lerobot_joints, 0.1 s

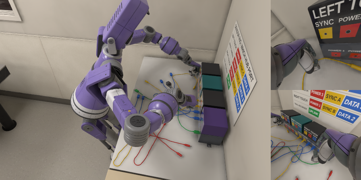R joints 137 74 -123 132 -119 44 -106, 448 -180 188, 1 34 -94, 100 6 4, 12, tips 17 28 107, 17 66 108, 7 43 74, -10 40 66. L joints 100 43 -106 69 61 -31 69, 656 261 18, 7 -25 -96, -96 -28 0, 5, tips 18 -32 106, 18 -61 108, 7 -43 74, -10 -40 67. Torso joints 466. Base. Camera 145 -925 1041, 3 72 -69, 100 -6 -3
{"right_j1.pos": 137.2, "right_j2.pos": 73.7, "right_j3.pos": -122.9, "right_j4.pos": 131.8, "right_j5.pos": -119.4, "right_j6.pos": 43.5, "right_j7.pos": -106.4, "right_grip.pos": 12, "right_thumb_x.pos": 16.9, "right_thumb_y.pos": 28.1, "right_thumb_z.pos": 106.7, "right_index_x.pos": 17.5, "right_index_y.pos": 66.1, "right_index_z.pos": 108.2, "right_middle_x.pos": 6.6, "right_middle_y.pos": 43.4, "right_middle_z.pos": 74.0, "right_ring_x.pos": -9.9, "right_ring_y.pos": 40.4, "right_ring_z.pos": 66.1, "left_j1.pos": 99.9, "left_j2.pos": 43.4, "left_j3.pos": -105.6, "left_j4.pos": 69.1, "left_j5.pos": 61.0, "left_j6.pos": -31.1, "left_j7.pos": 68.7, "left_grip.pos": 5, "left_thumb_x.pos": 17.6, "left_thumb_y.pos": -32.4, "left_thumb_z.pos": 106.2, "left_index_x.pos": 18.1, "left_index_y.pos": -61.2, "left_index_z.pos": 108.2, "left_middle_x.pos": 6.5, "left_middle_y.pos": -43.3, "left_middle_z.pos": 74.4, "left_ring_x.pos": -9.9, "left_ring_y.pos": -40.2, "left_ring_z.pos": 66.5, "t1.pos": 465.9, "forward.pos": 0.0, "left.pos": 0.0, "turn_left.pos": 0.0}

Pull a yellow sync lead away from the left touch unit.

{"right_j1.pos": 137.2, "right_j2.pos": 73.8, "right_j3.pos": -122.9, "right_j4.pos": 131.8, "right_j5.pos": -119.3, "right_j6.pos": 43.5, "right_j7.pos": -106.4, "right_grip.pos": 12, "right_thumb_x.pos": 16.9, "right_thumb_y.pos": 28.1, "right_thumb_z.pos": 106.7, "right_index_x.pos": 17.5, "right_index_y.pos": 65.9, "right_index_z.pos": 108.2, "right_middle_x.pos": 6.6, "right_middle_y.pos": 43.4, "right_middle_z.pos": 74.2, "right_ring_x.pos": -9.9, "right_ring_y.pos": 40.4, "right_ring_z.pos": 66.2, "left_j1.pos": 98.0, "left_j2.pos": 42.1, "left_j3.pos": -105.4, "left_j4.pos": 66.8, "left_j5.pos": 59.7, "left_j6.pos": -29.3, "left_j7.pos": 68.7, "left_grip.pos": 5, "left_thumb_x.pos": 17.3, "left_thumb_y.pos": -32.7, "left_thumb_z.pos": 106.6, "left_index_x.pos": 18.0, "left_index_y.pos": -61.2, "left_index_z.pos": 108.3, "left_middle_x.pos": 6.5, "left_middle_y.pos": -44.1, "left_middle_z.pos": 74.0, "left_ring_x.pos": -9.8, "left_ring_y.pos": -40.3, "left_ring_z.pos": 66.6, "t1.pos": 465.8, "forward.pos": 0.2, "left.pos": 0.0, "turn_left.pos": 0.0}
